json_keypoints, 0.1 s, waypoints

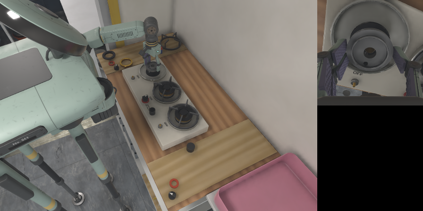R 614 207 917, 0 0 -100, 18 -98 0, 76. Base. Camera 112 -599 1763, 34 51 -79, 83 -56 -1
{"arm": {"points": [613.5, 207.0, 1036.9, 605.1, 254.5, 917.0, 622.8, 159.8, 916.9]}, "base": [0.0, 0.0, 0.000]}

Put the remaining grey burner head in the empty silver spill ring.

{"arm": {"points": [613.7, 207.2, 1038.1, 606.1, 250.1, 918.2, 622.0, 164.7, 918.1]}, "base": [-0.6, -0.2, 0.000]}
